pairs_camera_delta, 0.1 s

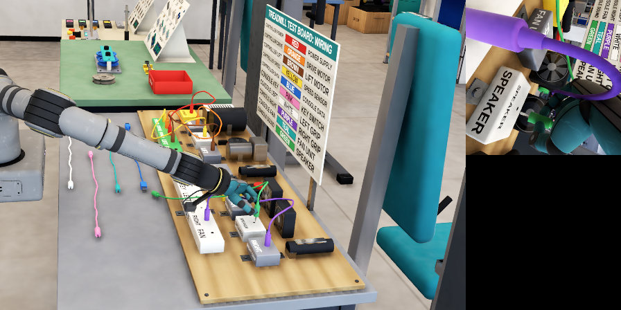R 63 134 1441, 71 70 -3, 37 -33 87, 3, tips 13 27 91, 15 46 93, 5 39 52. Base. Camera 1542, 7 -92 -38

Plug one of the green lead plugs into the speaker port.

position x=-3 y=+5 z=+4 rotation rx=+2.2 ry=+0.1 rz=+0.3 grip=-3 thumb thumb_x=+2 thumb_y=+13 thumb_z=-6 index index_x=+2 index_y=-12 index_z=-7 middle middle_x=+0 middle_y=+0 middle_z=+0 | base forward=+0 left=+0 turn_left=+0.0
